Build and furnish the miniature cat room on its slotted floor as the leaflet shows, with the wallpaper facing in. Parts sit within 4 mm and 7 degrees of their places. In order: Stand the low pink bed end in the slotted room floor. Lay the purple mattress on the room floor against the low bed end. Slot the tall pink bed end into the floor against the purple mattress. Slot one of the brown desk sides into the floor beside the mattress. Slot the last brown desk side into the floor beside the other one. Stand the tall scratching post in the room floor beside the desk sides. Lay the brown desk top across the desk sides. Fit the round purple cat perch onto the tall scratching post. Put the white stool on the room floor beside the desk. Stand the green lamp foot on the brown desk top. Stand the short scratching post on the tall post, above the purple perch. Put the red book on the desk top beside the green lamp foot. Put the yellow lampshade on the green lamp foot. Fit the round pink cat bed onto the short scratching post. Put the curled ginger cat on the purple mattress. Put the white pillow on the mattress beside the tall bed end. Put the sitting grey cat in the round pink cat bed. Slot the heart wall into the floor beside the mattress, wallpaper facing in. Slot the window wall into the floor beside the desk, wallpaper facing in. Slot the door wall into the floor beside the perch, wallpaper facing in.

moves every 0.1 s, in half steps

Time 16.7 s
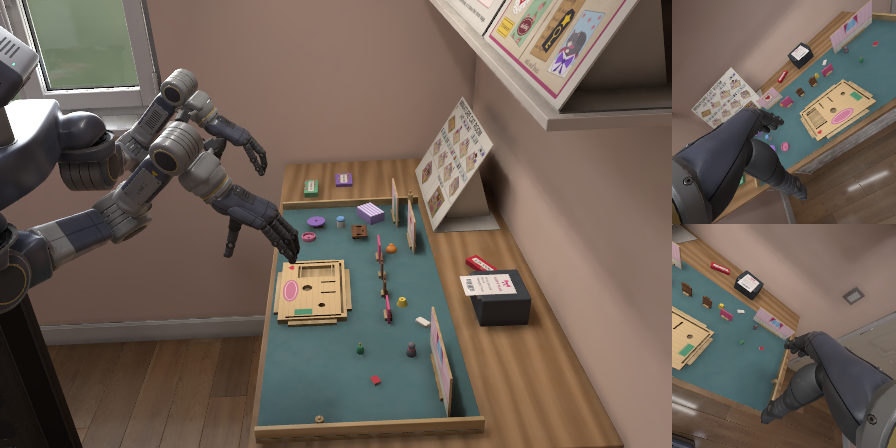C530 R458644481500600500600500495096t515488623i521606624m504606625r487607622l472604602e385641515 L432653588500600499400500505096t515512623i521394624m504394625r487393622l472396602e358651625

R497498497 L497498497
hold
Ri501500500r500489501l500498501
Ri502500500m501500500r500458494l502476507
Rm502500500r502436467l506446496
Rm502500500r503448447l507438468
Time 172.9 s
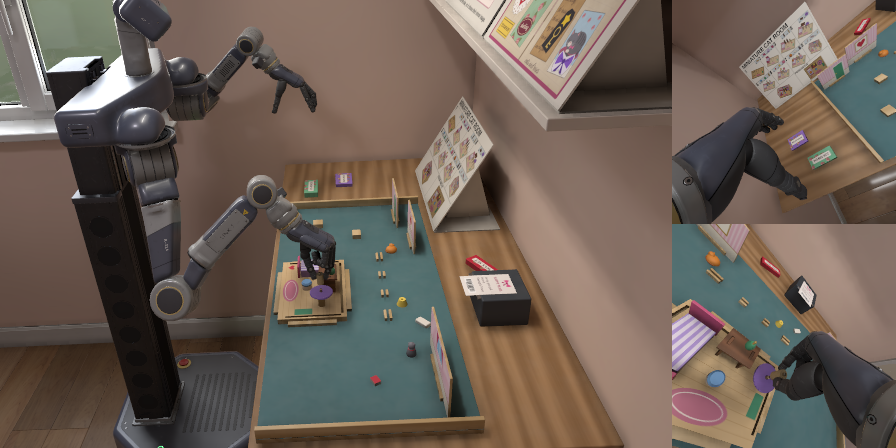C530 R481697539500599484600500500003t515534625i516560626m507544567r490541560l479540554e402696520 L461653700500600500400500498096t515512623i521394624m504394625r487393622l472396602e383651732

R499500499
hold
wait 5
R497500497
hold
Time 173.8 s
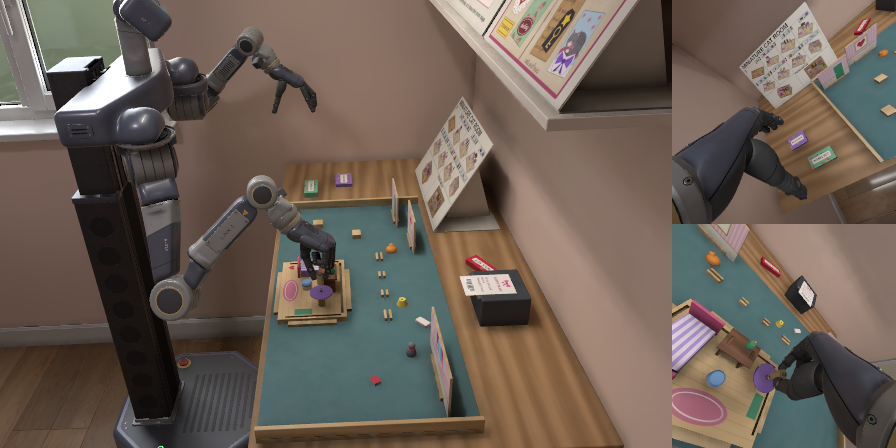C530 R481697539500599484600500500003t515534625i516560626m507544567r490541560l479540554e402696521 L461653700500600499400500498096t515512623i521394624m504394625r487393622l472396602e383651732

hold
hold
R499510499
R497518497
R499516496499500501500
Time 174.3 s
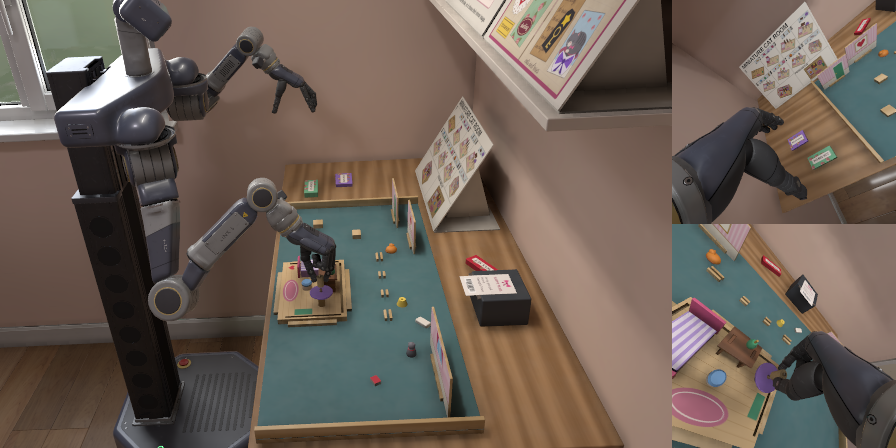C530 R481699539500599484600500500003t515534625i516560626m507544567r490541560l479540554e400698522 L461653700500600500400500498096t515512623i521394624m504394625r487393622l472396602e383651732

R499512496
R500508497
R500504497
R499502499t500509497r499501499
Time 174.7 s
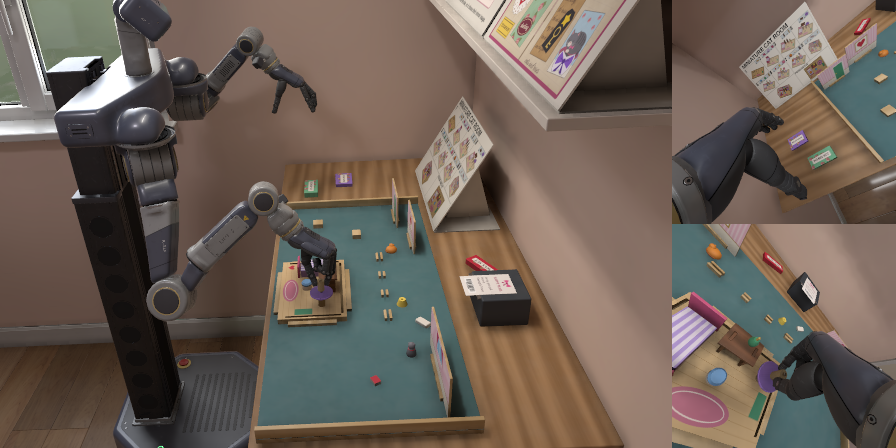C530 R481701538500599483600500500003t515534625i516560626m507544567r491541560l479540554e399698523 L461653700500600500400500498096t515512623i521394624m504394625r487393622l472396602e383651732

R497504500
R497508500
R499510499
hold
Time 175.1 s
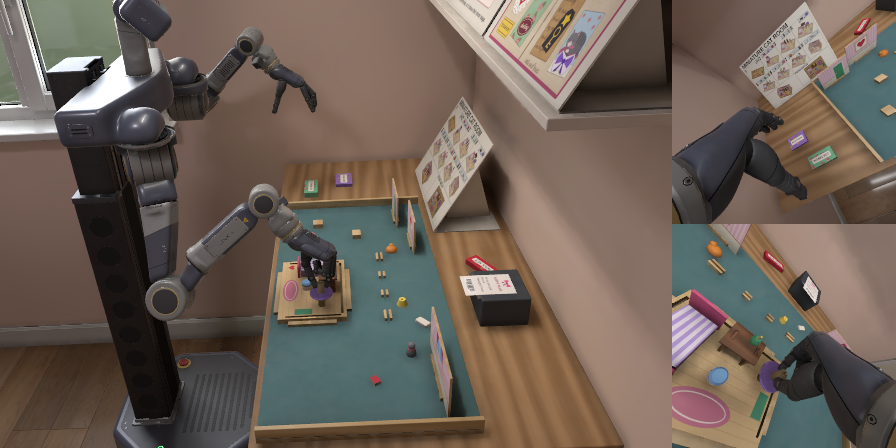C530 R481703538500599483600500500003t514534625i516560626m507544567r490542559l479540554e398699525 L461653700500600499400500498096t515512623i521394624m504394625r487393622l472396602e383651732

hold
hold
Rt500504499i501496499
Rt500501500i500499500
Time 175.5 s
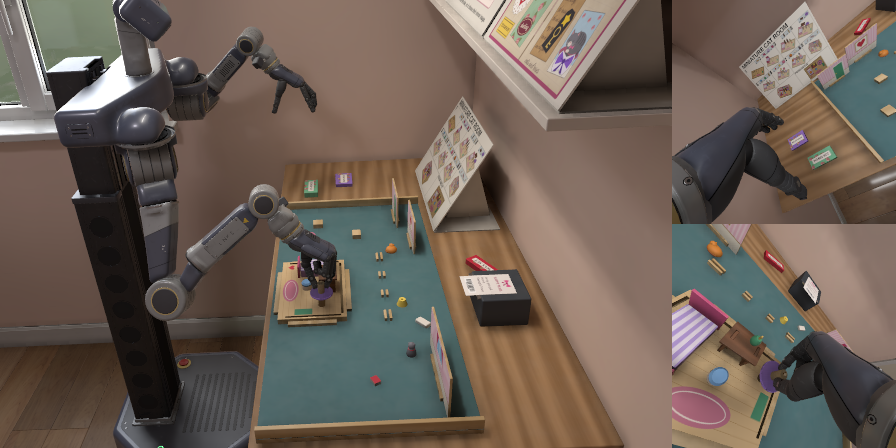C530 R481703538500599483600500500003t514534625i516560626m507544567r490542559l479540554e397699525 L461653700500600499400500498096t515512623i521394624m504394625r487393622l472396602e383651732

Rt500499500i500502500
Rt500497500i499503500
Rt500496500i499504500
Rt500493499i499507499m500500502r500500502l500500501
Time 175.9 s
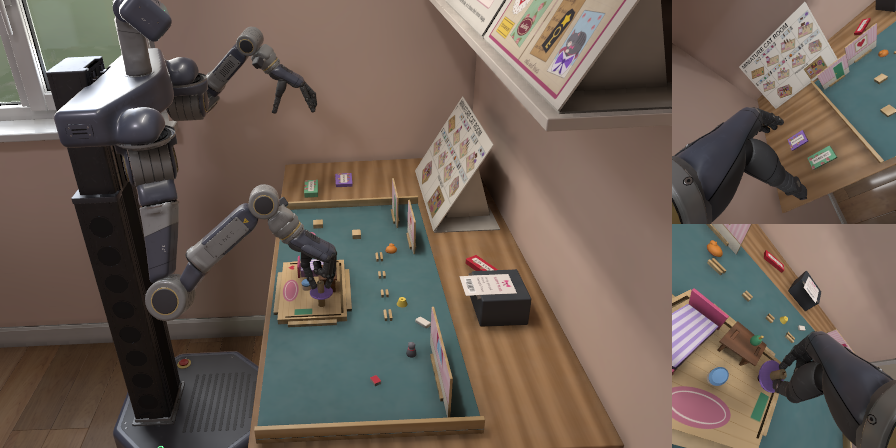C530 R481703538500599483600500500009t514530625i515563626m507544567r490542559l479540554e397699525 L461653700500600499400500498096t515512623i521394624m504394625r487393622l472396602e383651732

Rt501496499i500505499m500499503r500499504l500500502
Ri500503499m500498504r500499505
Rt501500500m500499504r500499504l500500502
Ri500499500r500500502
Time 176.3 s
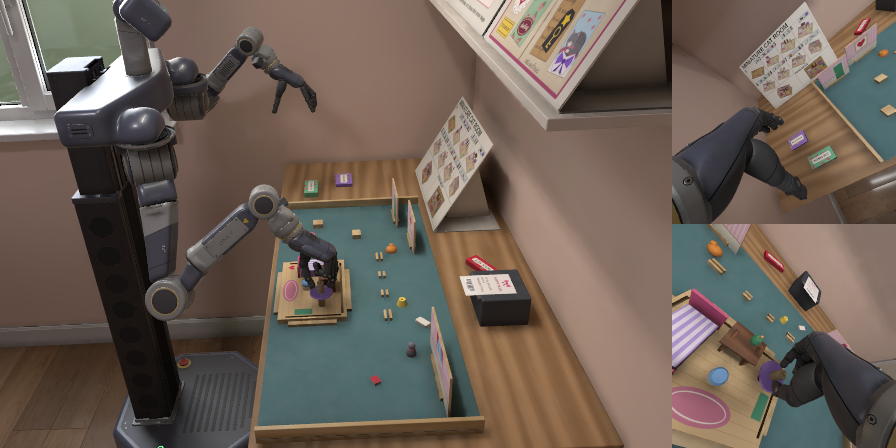C530 R481703538500599483600500500013t515527624i515567625m507542571r490540564l478540556e397699525 L461653700500600499400500498096t515512623i521394624m504394625r487393622l472396602e383651732

R497494500m500500502r500500502l500500502
R496482498m500501502
R499472499
R499468499l501500501
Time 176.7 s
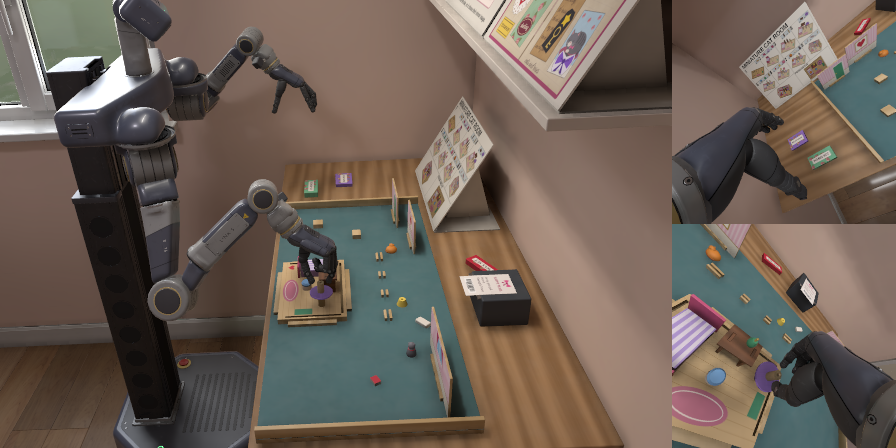C530 R481699538500599483600500500013t515527624i515566625m507543573r490540566l478540558e400698522 L461653700500600500400500498096t515512623i521394624m504394625r487393622l472396602e383651732

R499474499
hold
Rl500499501
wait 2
Rt500499501i500502501
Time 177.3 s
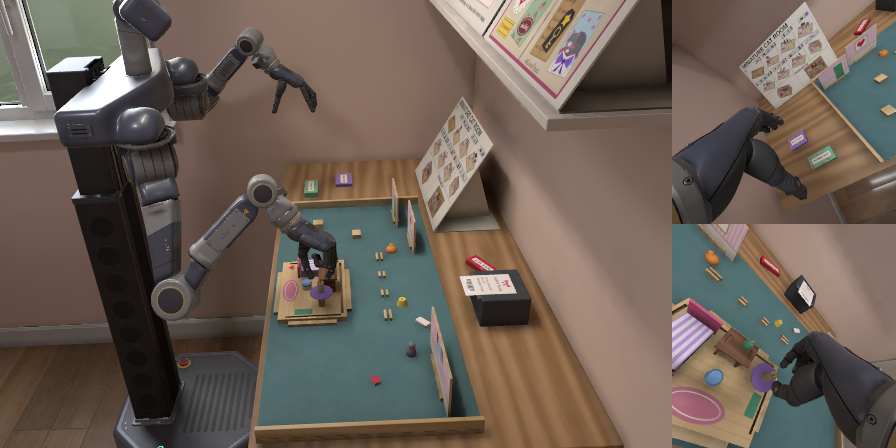C530 R481696538500599483600500500013t515527624i515566625m507543574r490540566l478539559e403696520 L461653700500600499400500498096t515512623i521394624m504394625r487393622l472396602e383651732

Rt500491502i499512502
Rt499477502i499525501
R497498500t500467499i500533498
Rt500470497i501527496
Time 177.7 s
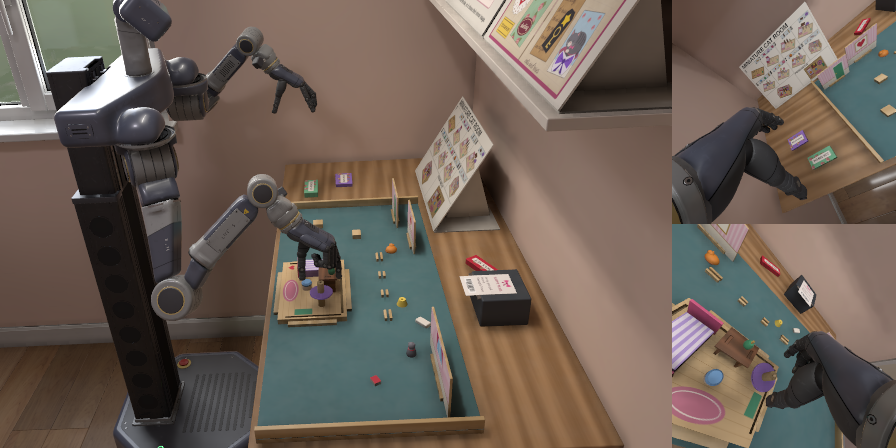C530 R481696538500599483600500500054t515501626i514596626m507543574r490540566l478539559e403696520 L461653700500600500400500498096t515512623i521394624m504394625r487393622l472396602e383651732

hold
hold
Rt500497499
hold
hold
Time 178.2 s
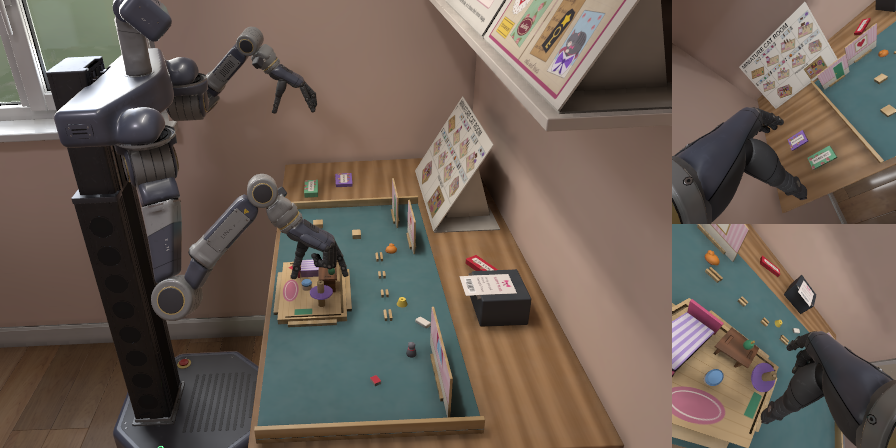C530 R481696538500599483600500500072t515488623i515605623m507543574r490540566l478539559e403696520 L461653700500600500400500498096t515512623i521394624m504394625r487393622l472396602e383651732

hold
R503504486501496499500t500508502i499493502
R511508473503494500500t500516501i499483499
R520512451504490502500t500515499i500482496e491492481
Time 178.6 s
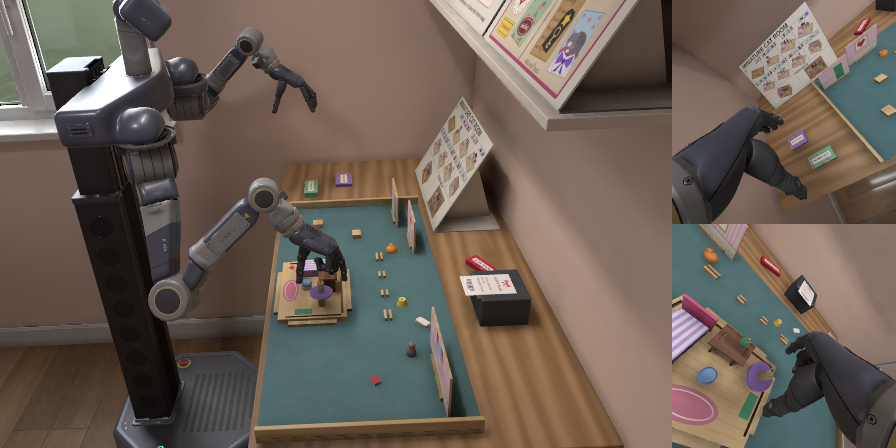C530 R483698535500599484600501504054t515499625i514593625m507543574r490540566l478539559e401696520 L461653700500600499400500498096t515512623i521394624m504394625r487393622l472396602e383651732

R528516434504486502500t500511496i500487491e489486471
R534522420506482500500t500509491i501488485
R537524415507482502500t501511484i501489487
R537524412507482502500t501510486i502490492
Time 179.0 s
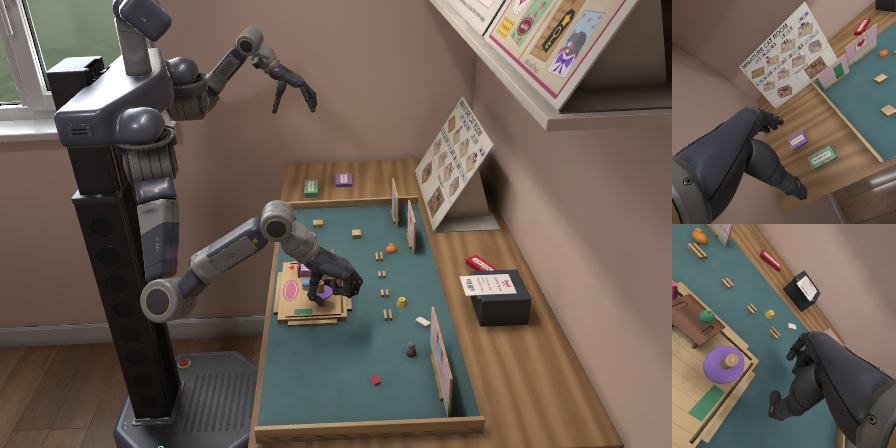C530 R490702520500599488599502515034t516511616i516577610m507543574r490540566l478539559e400692513 L461653700500600499400500498096t515512623i521394624m504394625r487393622l472396602e383651732

R537524412507480502500t501511491i501491498
R537524412506480500500t501510497i501495500
R537524412506482500500t501508499i501495500
R539524413507482499500t500502500
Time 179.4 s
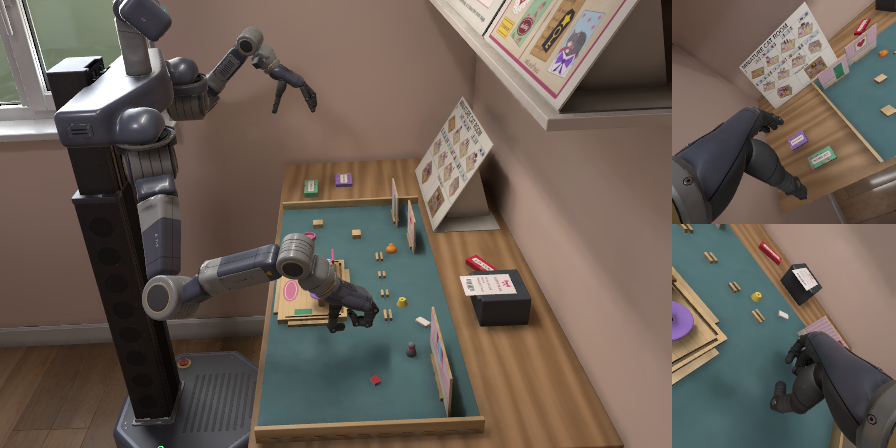C530 R499708499500600494595502531017t517524607i517569608m507543574r490540566l478539559e405686505 L461653700500600500400500498096t515512623i521394624m504394625r487393622l472396602e383651732

R539524413507480499500
R536524416506480500500t500501500
R533520424506484500500t501503500
R524516441504488499500t500501499i500498499
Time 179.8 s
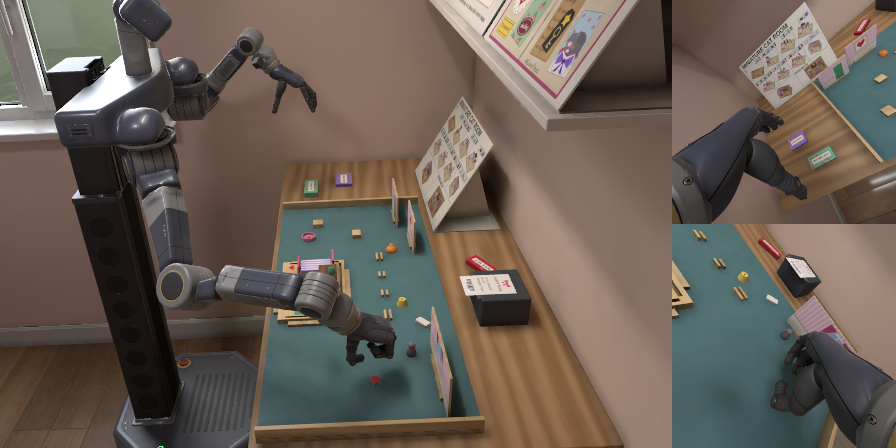C530 R508713482500600500590500544015t517525607i518567608m507543574r490540566l478539559e416675499 L461653700500600500400500498096t515512623i521394624m504394625r487393622l472396602e383651732

R516512459501492499500t501502500i500499500
R508506476500494500500t500501499i500498499
R503502489t500503499i500498499m500500497r500500497l501500497
Rt500501500i500501501m499500501r500500501l501500500
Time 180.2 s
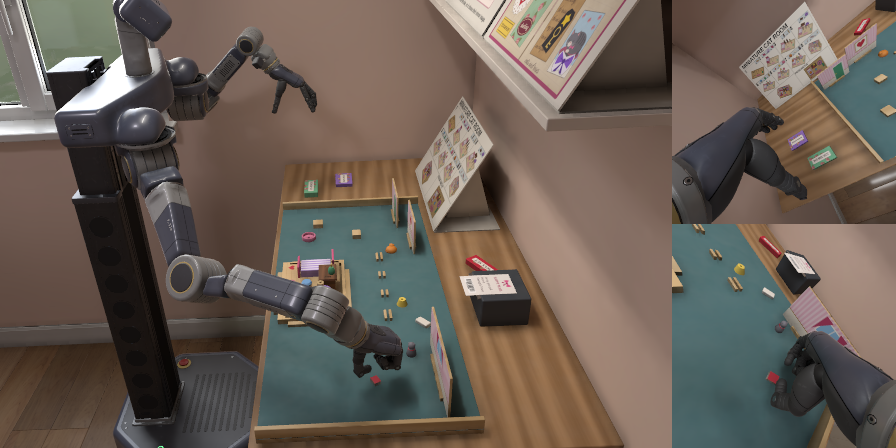C530 R510714477500600500588500547013t517527606i518565607m507543573r490540565l478539559e421670498 L461653700500600500400500498096t515512623i521394624m504394625r487393622l472396602e383651732

Rr500500501
Rl500500502
hold
hold
R494510497500502500500e494500497
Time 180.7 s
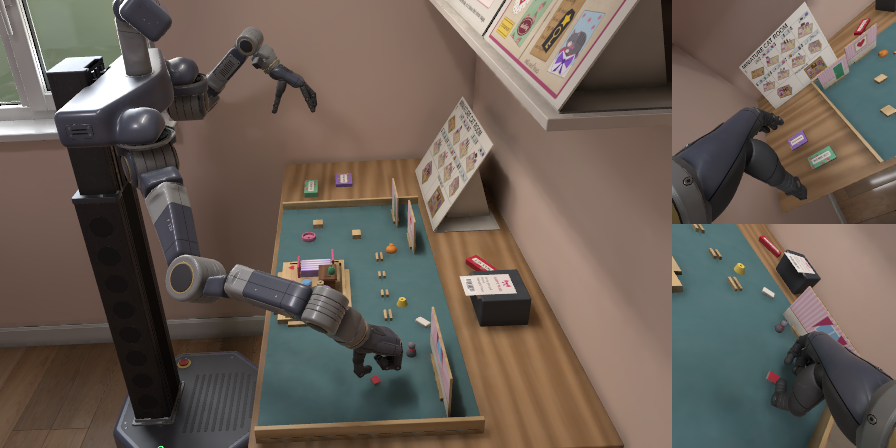C530 R510715477500600500588500547013t517527606i518567608m506543575r490540566l479539560e421670498 L461653700500600500400500498096t515512623i521394624m504394625r487393622l472396602e383651732

R493520496
R494530497501502499500
R497532500
R497528500
